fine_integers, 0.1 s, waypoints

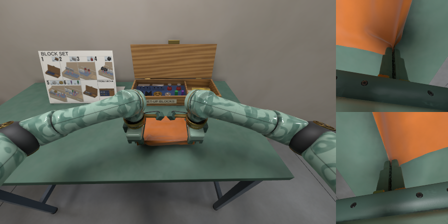R 453 -93 912, 6 1 -100, 100 0 6, 2. L 452 110 911, 5 1 -100, -100 0 -5, 3. Base. Head 0 43. Camera 164 0 1342, 73 0 -68, 0 -100 0
45289,-9268,91158,21943,21993,834,218,45201,11015,91137,-21950,21915,-501,252,0,0,0,-16,7498

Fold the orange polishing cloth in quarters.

44400,-9242,90236,21867,21858,1010,111,44366,11039,90198,-21769,21775,-626,166,-55,18,-8,125,7498
